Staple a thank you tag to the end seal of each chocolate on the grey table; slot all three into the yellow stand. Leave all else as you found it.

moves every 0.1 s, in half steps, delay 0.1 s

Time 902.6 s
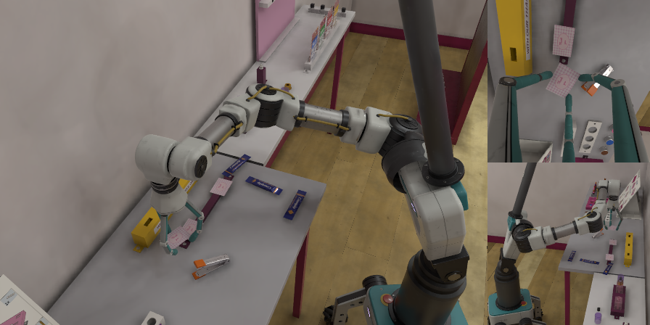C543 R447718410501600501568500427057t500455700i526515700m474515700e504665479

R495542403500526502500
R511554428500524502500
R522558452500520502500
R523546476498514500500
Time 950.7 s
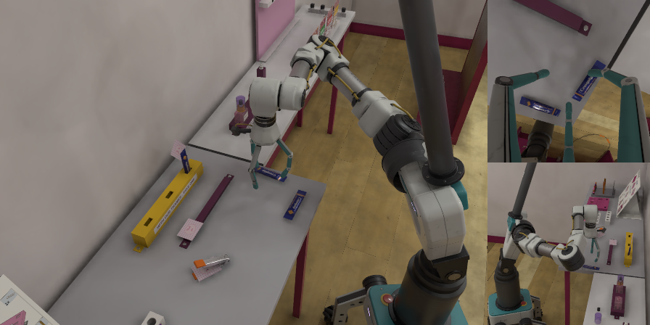C543 R504726479500600500553500585090t500448700i545526700m455526699e551669556

R506524519500500498500t500512500i490494500m510494500
R506530517t500511500i490494500m510494500
R506532511t500505499i494497499m506497499
R505526505t500502500i499500500m501500500
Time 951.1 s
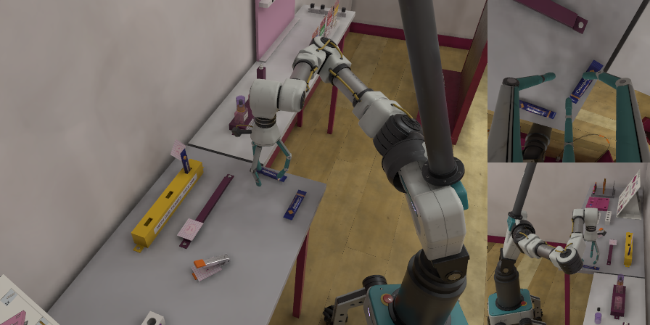C543 R505730482500600500553500585065t500461700i534520700m466520700e554672558

R502518500t500502500i498499500m502499500
Rt500507499i492496500m508495499
Rt500512497i486492498m515491496
Rt500499500i501500502m499500500
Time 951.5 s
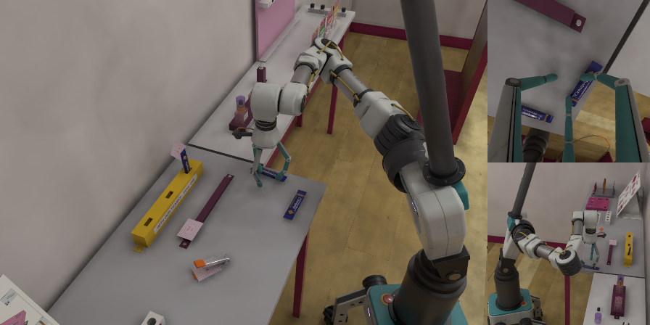C543 R505733483500600501553500585052t500468699i528517697m471516699e554673559

R503510497i504504503
hold
Rm498502501
Ri501501500
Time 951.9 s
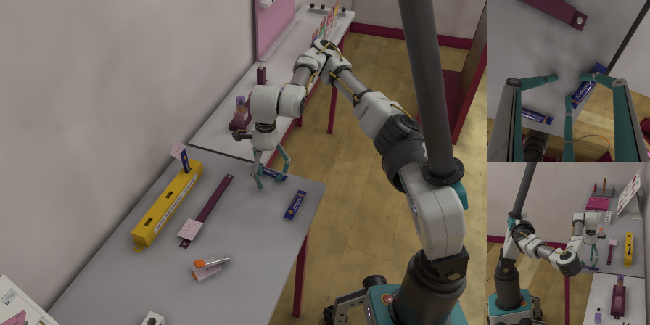C543 R505735483501600500553500585051t500468699i528515699m472516699e555674559

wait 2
R502490500
R502482502
R506468511500502502500
R511458522
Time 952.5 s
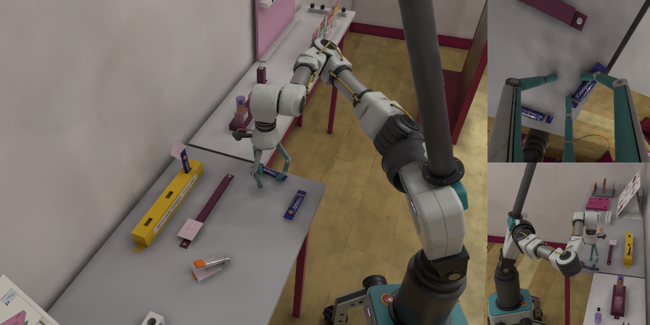C543 R505734483501600500553500585054t500467699i529517700m471517700e555674559

R516458537500504502500
R519464547500504500500
R518480543500504500500e543510517
R513492532e534510513
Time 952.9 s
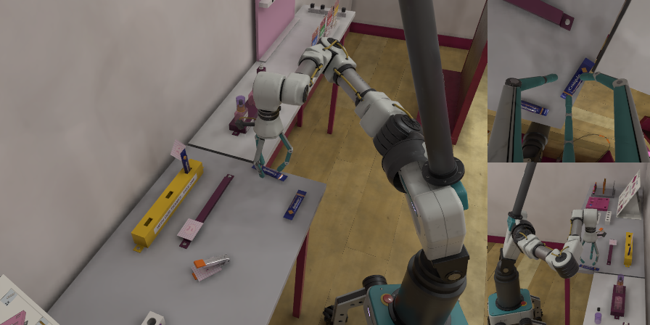C543 R507727489499600500554500584054t500467699i529517700m471517700e560674562

R508498517e520506508
hold
hold
hold
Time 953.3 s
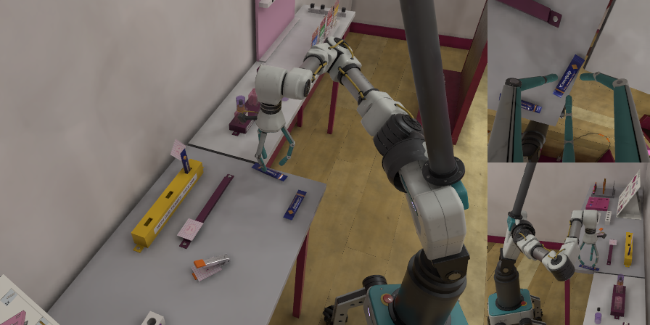C543 R509727493500600500555500583054t500467699i529517700m471517700e564675563

R502500500
R502506500
R502516500502502500500
R502524500
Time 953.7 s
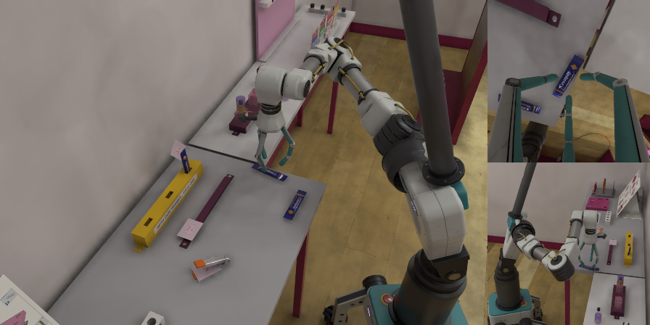C543 R509728493500600500555500583054t500467699i529517700m471517700e565675563

R502528500
R502530500
R502522500
R504516499
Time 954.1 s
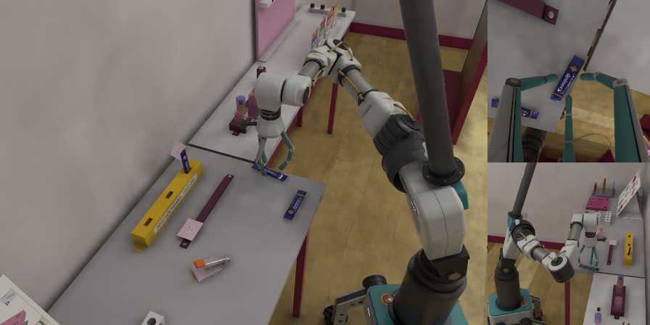C543 R509733494500600501556499583054t500467699i529517700m471517700e565677564

hold
hold
R502498498
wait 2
Rt500504501i496498501m504498501
hold
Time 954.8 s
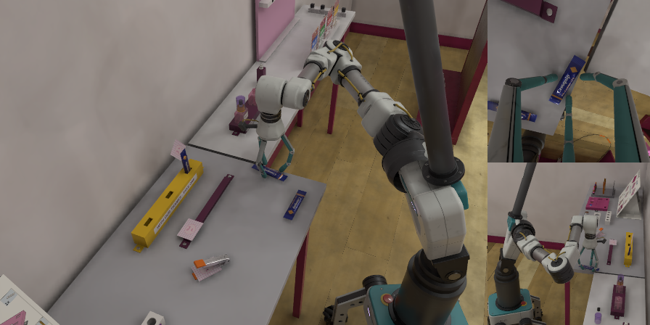C543 R509735494500600501556500583054t500467699i529517700m471517700e565678564

Rt500504501i495498501m504497501
Rt500506500i494497500m505497500
Rt500506500i494496500m506496500
Rt500506500i494496500m506497500
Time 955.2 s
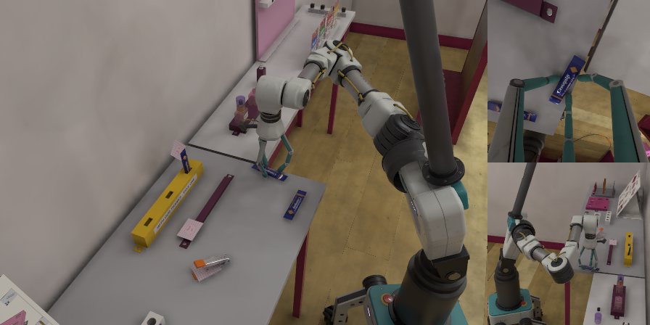C543 R509734494500600501556500583042t500473700i524514701m476514701e565678564

Rt500506500i494496500m506497500
Rt500507499i493495499m507496499
Rt500509499m505495499
Rt500510497i497496498m502496499
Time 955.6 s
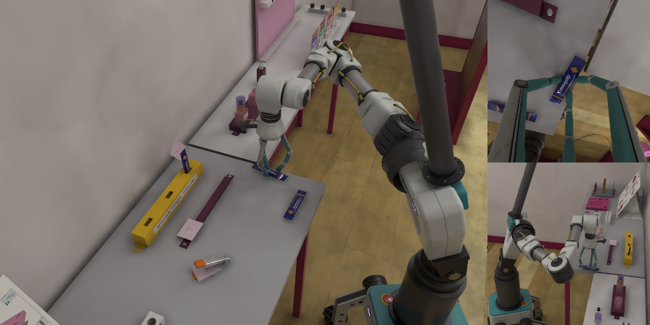C543 R509734494500600501556500583032t500476701i518512701m482512701e565678564

Ri500496499m499496499
Ri501496500m499496500
Rt500510498i501495500m499496500
hold
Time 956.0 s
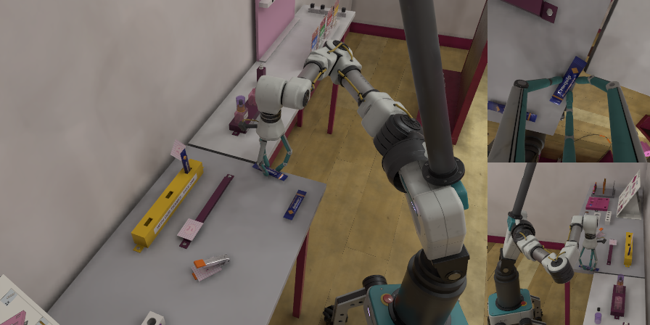C543 R509734494500600501556500583031t500478700i518513701m482513701e565678564

R502492498500502500500
R498486492500504500500
R489474478500510500500
R475466462500518500500
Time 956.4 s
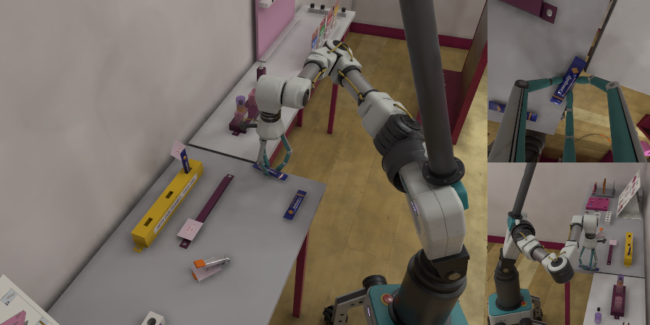C543 R509734494500600501557500582031t500479701i518513701m482513701e565677564

R456462438500532500500
R441464419500542500500e413454450
R425468404500550500500e399450432
R418474397500556502500e399452424
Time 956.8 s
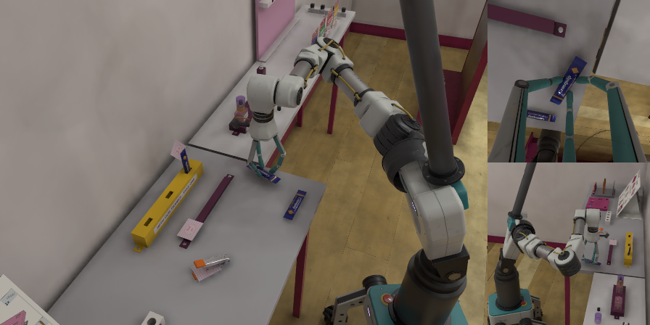C543 R502728485500600500569499572031t500479701i518513701m482513701e554671558

R412482397500558502500e399462416
R408488398500558502500e404466409
R404494398498558500500e412472407
R404496398498558502500
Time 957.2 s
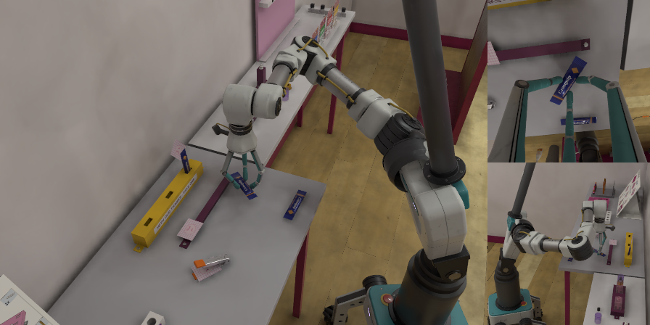C543 R487725467501600501589499545031t500479701i518513701m482513701e536663543

R404498398498558502500
R404500400500558502500
R404502400500558502500e432490386
R406504398500558502500e439492382
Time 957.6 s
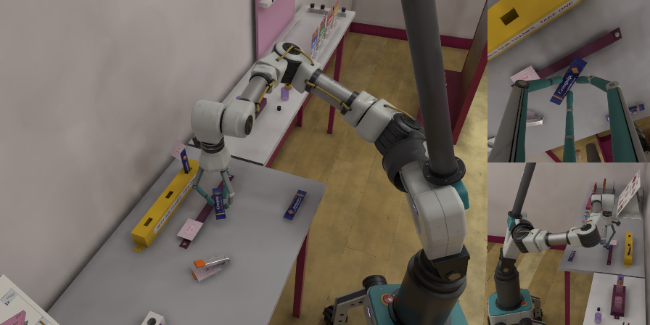C543 R469725450501600501599499511031t500479701i518513701m482513701e521659525

R406504398500558502500e444498375
R408506398500558502500e451502370
R411508395499558504500
R415510392499558504500
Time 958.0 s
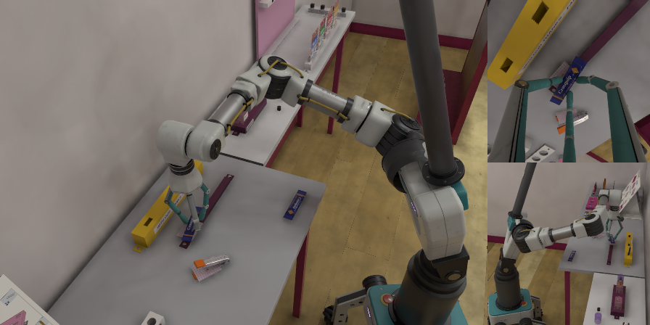C543 R452726432502600501597498476031t500479701i518513701m482513701e511658502

R422510386501558504500
R431510384500556502500
R455506381500556502500e494524335
R481502385500556502500e506522351
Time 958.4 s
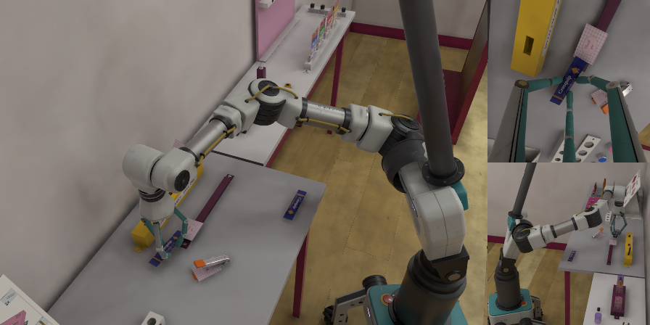C543 R438728413501600500583499444031t500479701i518513701m482513701e505661475

R512500397501554504500e511508393
R536500412498550502500e509502439
R546502439498538502500e506494480
R545506463498528502500
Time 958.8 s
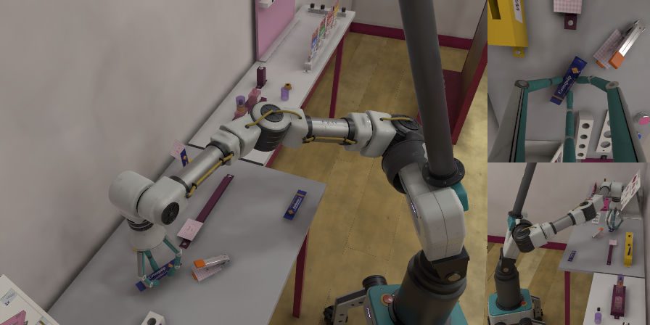C543 R436729396501600501563500423031t500479701i518513701m482513701e507662456

R531508483
R519506492500508500500
R509504496
hold
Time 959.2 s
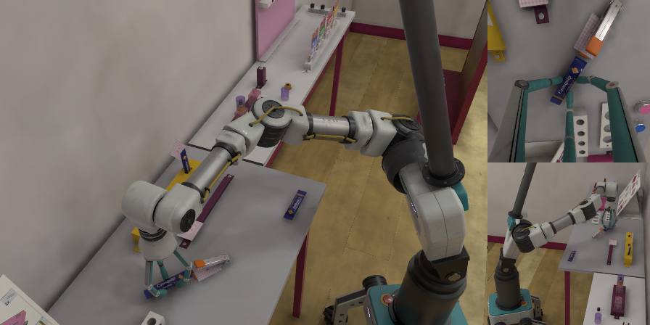C543 R443730390500600500550500413031t500479701i518513701m482513701e507660457

hold
hold
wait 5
R506500501500498500500
R513502501500494500500
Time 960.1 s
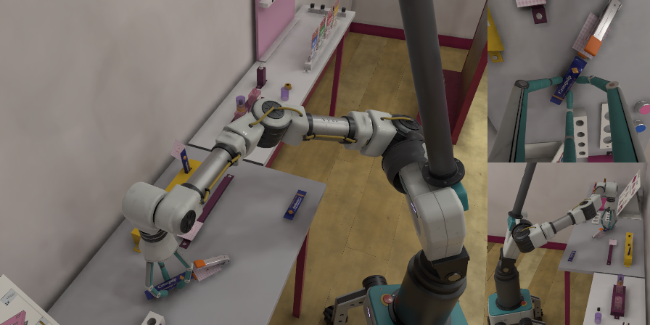C543 R443731390500600500550500413031t500479701i518513701m482513701e507660457

R519504504500490500500
R526506507500488500500
R526508507500488500500
R526510507500488500500
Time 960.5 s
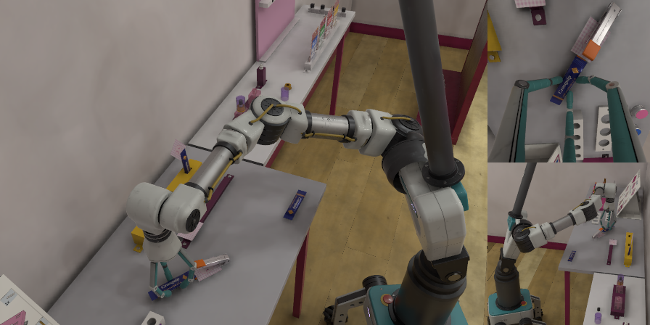C543 R446732390500600500554500416031t500479701i518513701m482513701e506660461

R517510504
R511508502
hold
hold
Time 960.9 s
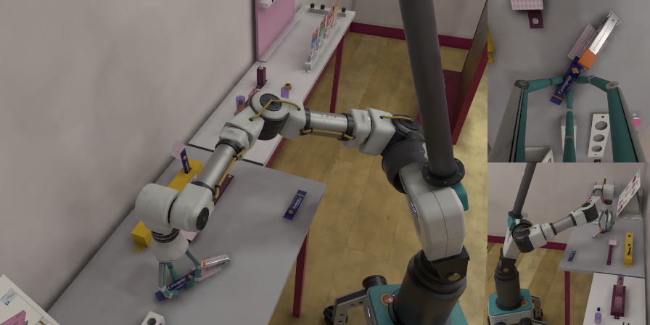C543 R449734391500600500558500419031t500479701i518513701m482513701e506660465

hold
R502496500t500505499i500496500m500496500
R504494499t500502500i500499500m500499500
R503490497t500499500i501500500m499500500
R503486497i501501500m498501500
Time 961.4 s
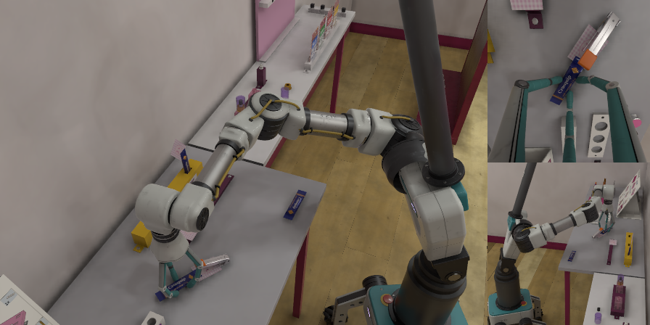C543 R449734391500600500558500419032t500478701i518513701m482513701e506660465

R502480498t500499500i502501500
R502476500t500498500i503501500m497501500
R502474500t500495499i505502499m495502499e504492489
R504478499t500491499i508503499m492503499e504492489
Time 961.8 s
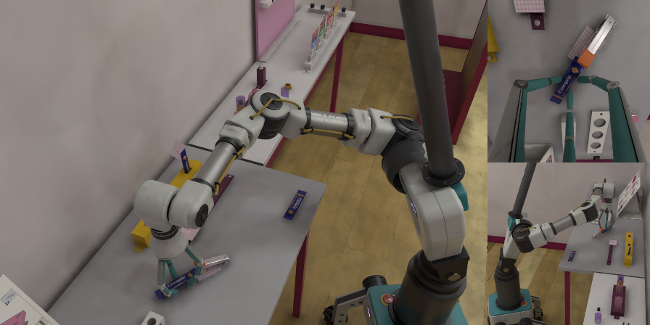C543 R449731391500600500558500419037t500475701i521515701m479515701e506659464

Rt500493499i506502499m494502499
R502492500t500497499i504500499m496500499
Ri501499499m499499499
hold
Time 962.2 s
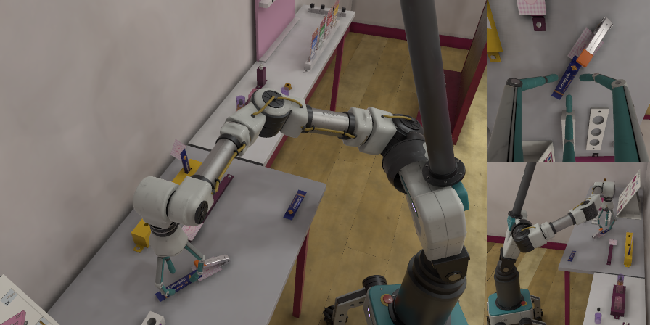C543 R449729391500600500558500419051t500468699i527516700m473516700e507657464

hold
R504494499t500502500i497498500m503498500
R505490503500504500500t500504500i496497500m504497500
R506480509500508502500t500504500i495497500m504497500
R509472512502510502500t500504500i495497500m504497500
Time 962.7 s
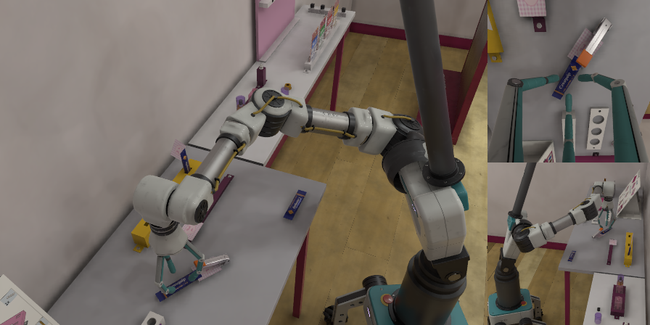C543 R449728392500600500557500418044t500471699i524514700m476514700e507657464

R514466517502512500500t500504500i495498500m504498500
R520466518500512500500t500504500i495498500m505498500
R525470521t500504500i495497500m505498500
R531476522500504500500t500504500i496497500m504498500
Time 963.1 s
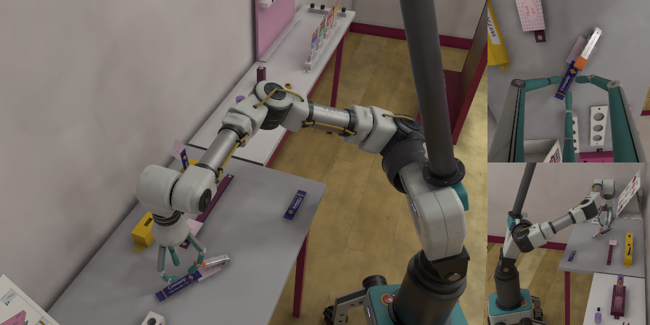C543 R451723395500600500551500414032t500476699i518511700m481511699e508654467

R537486520t500504500i496497500m504497500e505484530
R541492518t500504500i496497500m504497500
R540496516t500504500i496497500m504497500
R536500515t500504500i495498500m504498500
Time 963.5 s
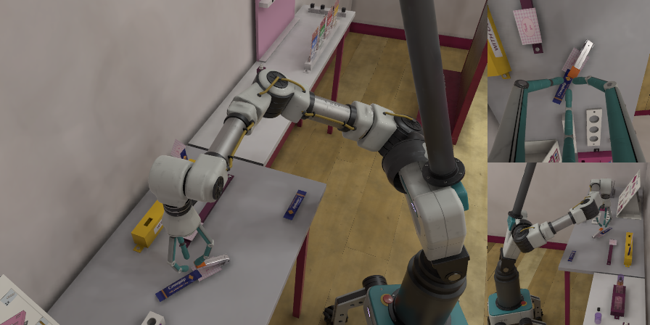C543 R457720399500600500550500414020t500481699i513507700m486508699e509650474

R527502510t500504500i495498500m504498500
R518500508t500504500i496498500m504498500
Rt500504500m504498500
R506498501t500504500
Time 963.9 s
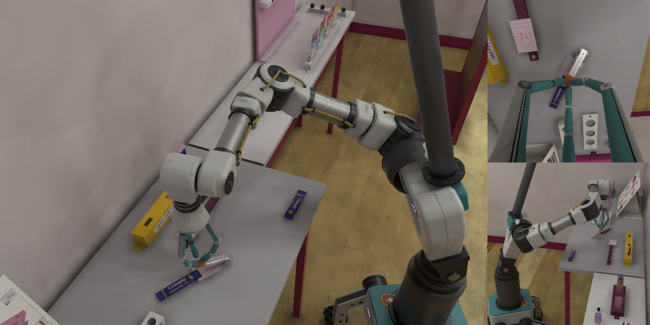C543 R461721401500600500550500414009t500487699i508505700m491505699e510649479

Rt500504500
Rt500503499i494497498m506497498
Rt500511496i483490493m517490493
R502500498t500501500i501501500m499501500
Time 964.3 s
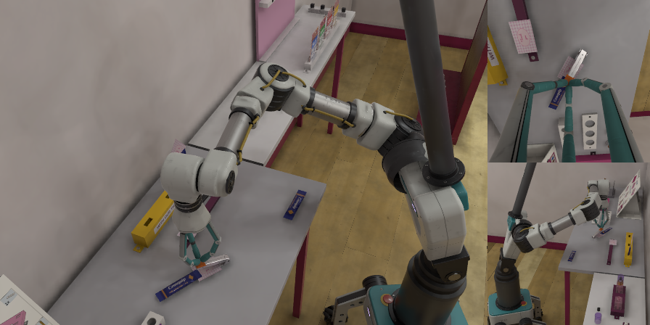C543 R462721401500600500550500414001t500492698i505503699m495503699e510649480

R502504498500502500500t500499501i503502501
R500512498
R497522497
R495530495
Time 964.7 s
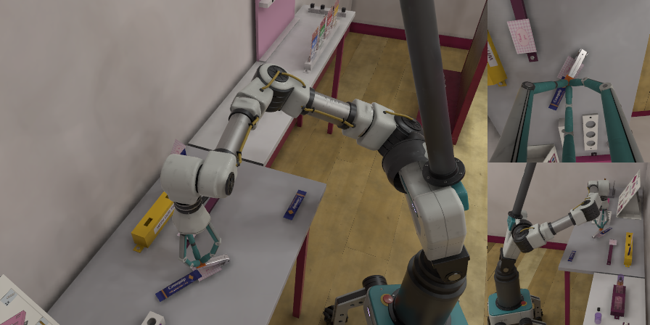C543 R461722401500600500550500413003t500492699i507504699m493504699e510649479

R494534493e492518492
R495534495m499500501
R497532497
R499528496
